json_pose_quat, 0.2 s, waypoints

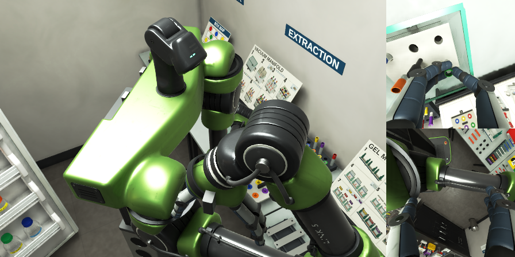R 209 -269 1636, 0 0 -100, 100 0 0, 126, tips 0 -75 146, 12 74 147, -12 74 147. L 69 663 918, -5 20 -98, -35 91 20, 2, tips 0 10 144, 12 -6 145, -12 -12 146. Base. Camera 290 -540 2148, -26 66 -71, 95 30 -7
{"right": {"position": [0.209, -0.269, 1.636], "rotation": [0.001, -0.707, -0.707, 0.000], "gripper": 0.126, "thumb": [0.000, -0.075, 0.146], "index": [0.012, 0.074, 0.147], "middle": [-0.012, 0.074, 0.147]}, "left": {"position": [0.069, 0.663, 0.918], "rotation": [0.006, 0.179, -0.978, -0.103], "gripper": 0.002, "thumb": [0.000, 0.010, 0.144], "index": [0.012, -0.006, 0.145], "middle": [-0.012, -0.012, 0.146]}, "base": [0.000, 0.000, 0.000]}

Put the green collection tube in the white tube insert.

{"right": {"position": [0.209, -0.268, 1.637], "rotation": [0.000, -0.707, -0.707, 0.001]}, "left": {"position": [0.069, 0.665, 0.914], "rotation": [-0.002, 0.106, -0.989, -0.107], "gripper": 0.000, "thumb": [0.000, -0.010, 0.133], "index": [0.012, 0.005, 0.140], "middle": [-0.012, 0.006, 0.138]}}
